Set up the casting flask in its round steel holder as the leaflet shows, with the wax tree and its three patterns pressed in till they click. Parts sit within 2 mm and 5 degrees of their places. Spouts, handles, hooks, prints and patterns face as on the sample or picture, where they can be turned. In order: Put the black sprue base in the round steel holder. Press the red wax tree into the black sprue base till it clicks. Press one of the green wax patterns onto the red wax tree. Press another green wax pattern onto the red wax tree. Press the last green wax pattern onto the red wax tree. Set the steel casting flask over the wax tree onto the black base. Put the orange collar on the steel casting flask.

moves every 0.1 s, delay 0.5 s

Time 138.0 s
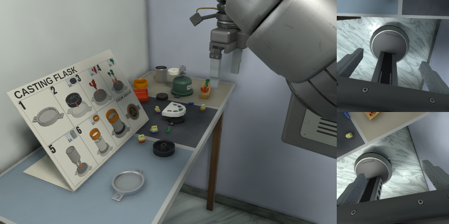C529 R575573510500600500557500582110e630475510 L536566409500600500557500582110e491474372

hold
R500498500 L500498500
R500493500e500493500 L500493500e500493500
R500486500e500486500 L500486500e500486500
R500480499e500480500 L500480499e500480500
R500475499e501477499 L500475499e500477498
R500472499e501475498 L500473500e501475498
R500475500e501476499 L500475500e500476499
R500478500e500478500 L500478499e500478500
R500479500e500479500 L500479500e500479500
R500478500e500479500 L500479500e500479500
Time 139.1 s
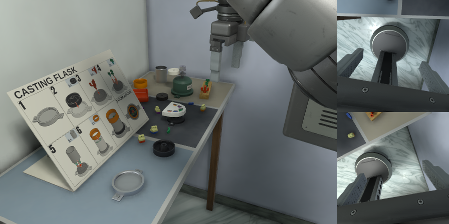C529 R575568510500600500557500582110e630470510 L536561409500600500557500582110e491469371

R500479500e500479500 L500479500e500479500
R500480500e499479501 L500479499e500479501
R500479499e499478500 L500479500e500479501
R500478500e500478500 L500478500e500478501
R500477500e500478500 L500478500e500478500
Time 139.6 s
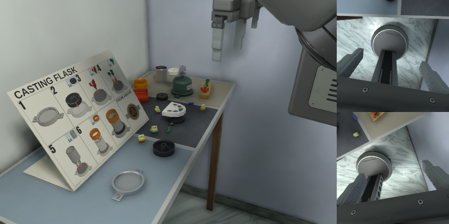C529 R575556510500600500557500582110e631458509 L536548409500600500557500582110e491457370

R500478500e500479500 L500478500e500478500
R500480499e500479500 L500480500e500479501
R500484500e498481502 L500484499e499482503
R500491500e498488502 L500491499e499489504
R500497500
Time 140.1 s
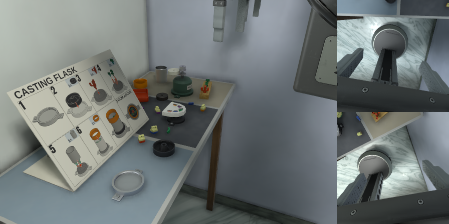C529 R575545510500600500557500582110e631447509 L536537409500600500557500582110e491446371

hold
hold
hold
hold
B501500503
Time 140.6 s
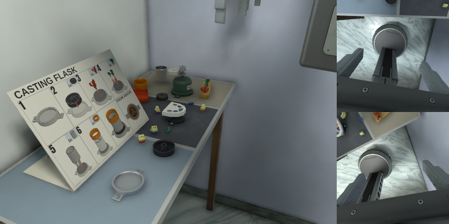C529 R575536510500600500557500582110e630437510 L536529409500600500557500582110e491436372

B502500510
B505500522
R498500500 B508500535
B511500547
R496500499 B514501558
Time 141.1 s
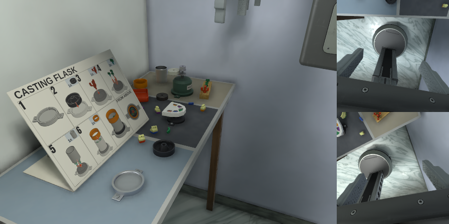C529 R575536510500600500557500582110e630437510 L536529409500600500557500582110e491436372

B516501566
R498499498 L499500498 B517501572
L499500498 B518501576
R500499499 B519501581
B520502583
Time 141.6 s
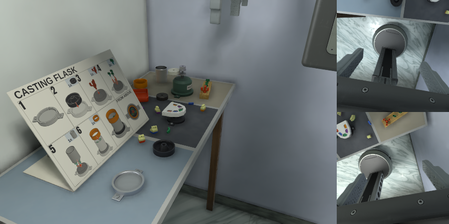C529 R560536509500600500550500587110e615437513 L530529404500600500549500587110e488436363

B520502583
B519502580
B518501575
B516501570
B515501563
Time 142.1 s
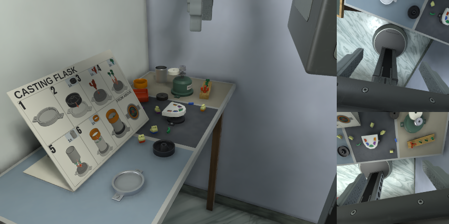C529 R517536496500600500526500597110e569437515 L515529388500600500526500597110e486436337

B513501555
B511501543
R501500501 L500500501 B507501531
B505500520
hold
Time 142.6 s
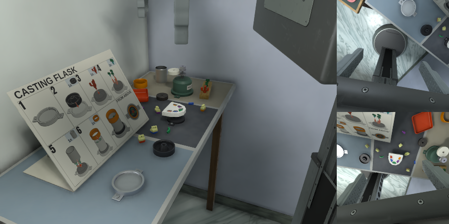C529 R477536471500600500498500600110e522437504 L505529367500600500498500600110e491436310

R503499503
hold
hold
hold
L499500499
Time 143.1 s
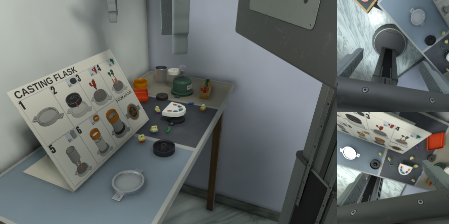C529 R459536454500600500484500599110e499437494 L502529355500600500484500599110e496436297

hold
hold
hold
hold
hold
